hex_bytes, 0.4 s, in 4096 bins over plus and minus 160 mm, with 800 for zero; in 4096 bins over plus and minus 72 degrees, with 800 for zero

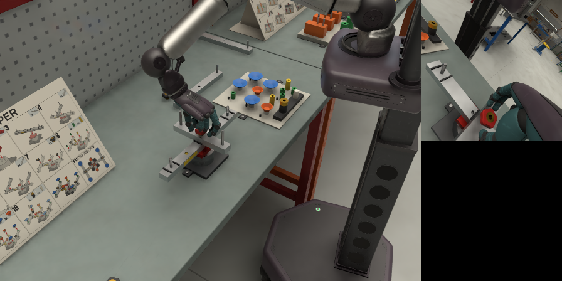R -31 785 959, 0 100 0, 96 0 -29, 42, tips 15 18 124, 24 75 125, 7 75 125, -9 40 66, -21 39 60. Base. Camera 909, 0 65 76, 100 0 0

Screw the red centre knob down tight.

7FA7FE7FC7FB801796AC07FE8418017FE7A98018007B7800800800800800800800800800800
